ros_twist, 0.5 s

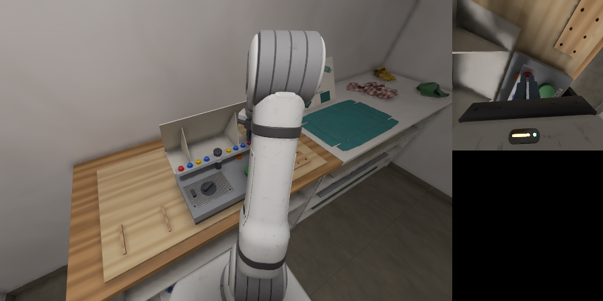R 470 -267 164, 1 1 -100, -86 -51 -2, 5. Base. Camera -4 110 660, 64 -35 -69, -48 -88 0

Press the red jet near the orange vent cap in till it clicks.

twist: {linear: {x: -0.002, y: -0.002, z: -0.060}, angular: {x: 0.21, y: 0.01, z: 0.00}}
gripper: {position: 0.008}
cmd_vel: {linear: {x: 0.000, y: 0.000}, angular: {z: 0.000}}
